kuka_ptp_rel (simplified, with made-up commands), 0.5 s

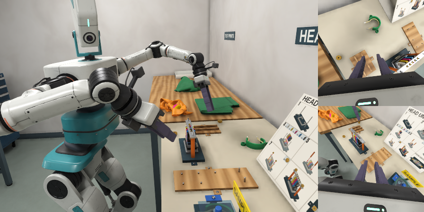R joints 106 92 -91 113 -60 65 -35, 443 -311 210, 41 58 -71, 82 -57 1, 27. L joints 114 40 -117 88 -69 57 31, 585 168 131, 28 -28 -92, -21 -95 23, 44. Torso joints 295. Base. Camera 544 -896 489, -19 93 -30, 98 18 -6

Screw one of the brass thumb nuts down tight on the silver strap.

R: PTP_REL {A1 0.08, A2 -0.03, A3 0.07, A4 -0.03, A5 0.02, A6 0.12, A7 0.08}
L: PTP_REL {A1 -4.11, A2 -11.91, A3 -6.02, A4 -32.69, A5 8.60, A6 18.55, A7 12.52}
